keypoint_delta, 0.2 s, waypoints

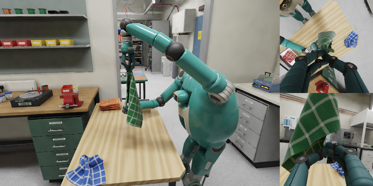R -80 443 941, -7 -27 -96, -98 -17 12, 0, tips 0 -4 142, 12 6 145, -12 6 144. L -69 160 917, 0 100 0, -58 0 -81, 0, tips 0 2 141, 12 -9 145, -12 0 142. Base. Camera 668, -1 32 95, 100 2 0

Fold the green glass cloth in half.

R500500500t500522486i500480489m500481490 L500500500t500481488i500523488m500513493 B500500500
